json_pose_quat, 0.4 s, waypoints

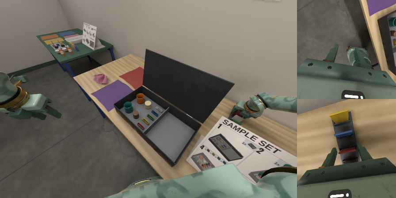R 366 -690 49, 20 -31 -93, -82 -57 1, 62. L 431 335 261, 17 -2 -99, -8 -100 0, 50. Base. Head -12 48. Camera 130 -17 611, 65 -14 -74, -21 -98 0
{"right": {"position": [0.366, -0.690, 0.049], "rotation": [0.094, 0.869, -0.457, 0.165], "gripper": 0.062}, "left": {"position": [0.431, 0.335, 0.261], "rotation": [0.005, 0.996, -0.040, 0.085], "gripper": 0.050}, "base": [0.000, 0.000, 0.000], "head": [-0.209, 0.838]}

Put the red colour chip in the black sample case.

{"right": {"rotation": [0.094, 0.869, -0.457, 0.168], "gripper": 0.050}}
